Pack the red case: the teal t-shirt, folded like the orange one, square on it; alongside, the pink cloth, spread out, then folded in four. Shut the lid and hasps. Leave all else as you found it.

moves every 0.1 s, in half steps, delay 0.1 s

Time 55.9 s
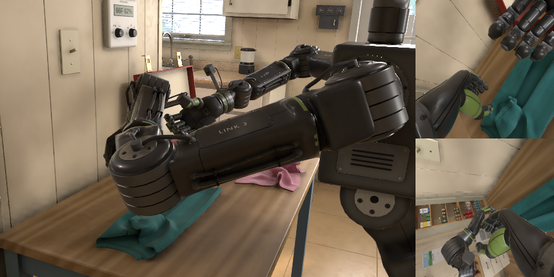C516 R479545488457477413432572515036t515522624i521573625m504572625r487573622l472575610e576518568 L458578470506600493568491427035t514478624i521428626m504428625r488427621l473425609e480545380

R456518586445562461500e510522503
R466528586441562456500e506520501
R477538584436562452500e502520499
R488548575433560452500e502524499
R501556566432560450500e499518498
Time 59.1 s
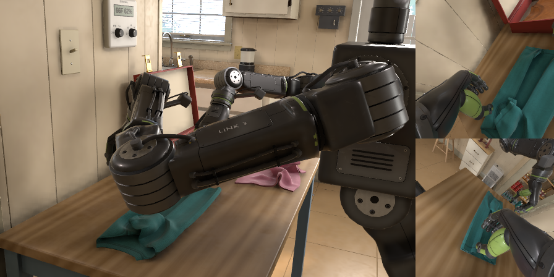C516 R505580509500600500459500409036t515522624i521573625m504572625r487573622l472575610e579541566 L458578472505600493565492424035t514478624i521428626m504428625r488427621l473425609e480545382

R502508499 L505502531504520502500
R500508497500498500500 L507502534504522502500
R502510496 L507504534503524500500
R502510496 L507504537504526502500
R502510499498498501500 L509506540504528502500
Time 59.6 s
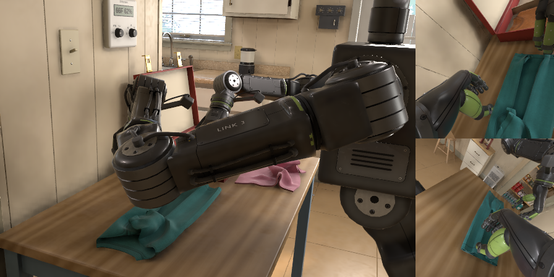C516 R505583509500600499460499408036t515522624i521573625m504572625r487573622l472575610e579542566 L460579481503600495549494413035t514478624i521428626m504428625r488427621l473425609e480546388

R502510499 L510506542504528502500
R502512499 L512508541506528501500
R500512497501498502500 L515510541506530501500
R502512496 L515510541506532501500
R502512496498498501500 L517510540504532502500
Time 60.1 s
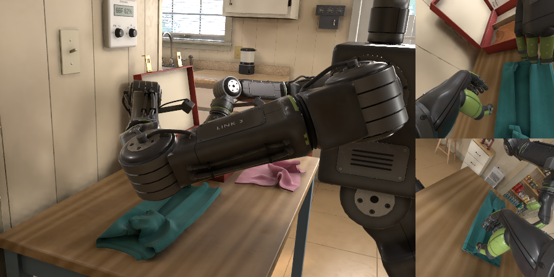C516 R505587509499600499462498408036t515522624i521573625m504572625r487573622l472575610e580543565 L462582493501600498523498403035t514478624i521428626m504428625r488427621l473425609e480547396

R500512497 L519510540504528502500
R500512497 L523510542503526500500
R500512497 L523514542503526500500
R500512497 L523514542503524500500
R500512497498500501500 L524516540503524500500
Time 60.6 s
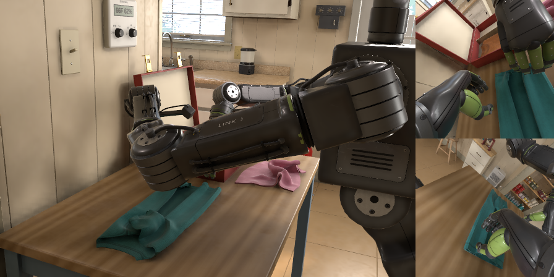C516 R505591509499600498463497407036t515522624i521573625m504572625r487573622l472575610e580545565 L467586506500600501496501400035t514478624i521428626m504428625r488427621l473425609e483548408

R500512497 L524516537503524500500
R502510499 L523518532502524499500
R500510497 L520518528502522499500
R500510497 L515516521503520500500e513494535
R500510497 L513516515503518500500e508490529
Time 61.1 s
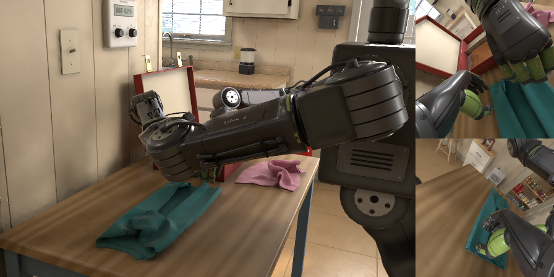C516 R505594509499600497463497407036t515522624i521573625m504572625r487573622l472575610e581547564 L473591516501600502473502404035t514478624i521428626m504428625r488427621l473425609e487548421

R502510496 L510516510503512500500e506492525
R502510496 L507516507502506499500e507496517
R500508497 L506514505500504500500e507496517
R500508497 L505514504e505496514
R500506497 L503512500500502500500e504496509
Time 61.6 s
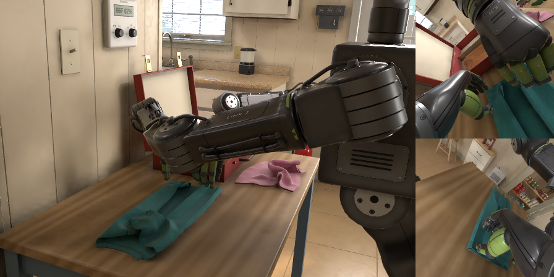C516 R505598509499600497463497407036t515522624i521573625m504572625r487573622l472575610e581548564 L476597520501600503463503407035t514478624i521428626m504428625r488427621l473425609e489547426

R502504499 L502510499e506498508
L502504499e505498506
Le502498503
hold
L502498496
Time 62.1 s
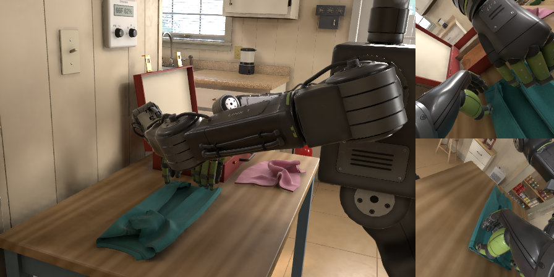C516 R505599509498600497463497407036t515522624i521573625m504572625r487573622l472575610e581548564 L476599520501600503462503407035t514478624i521428626m504428625r488427621l473425609e490546427

hold
R500498497
R499498496
hold
L499498496
hold
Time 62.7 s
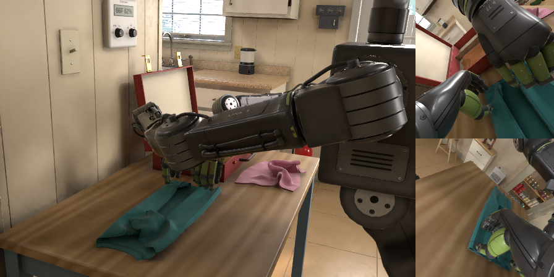C516 R505599508499600497463497407036t515522624i521573625m504572625r487573622l472575610e581549564 L476599520501600503462503407035t514478624i521428626m504428625r488427621l473425609e489546427

hold
L503496498
R502500499 L503498498
R502504499 L503504500
R504506499 L503506500e503494508
R504508499 L503506500503500500500e499494508
R504508499 L502506499e499494506
